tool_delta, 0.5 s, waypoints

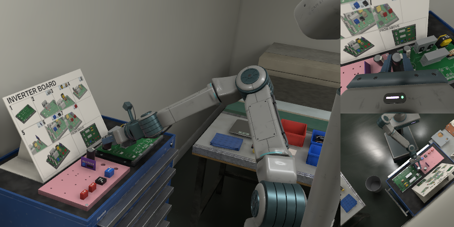R -161 652 1296, -67 56 49, 60 1 80, 29. Camera 723, 4 38 93, 100 -9 0

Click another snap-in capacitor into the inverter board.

R501514501464498525472
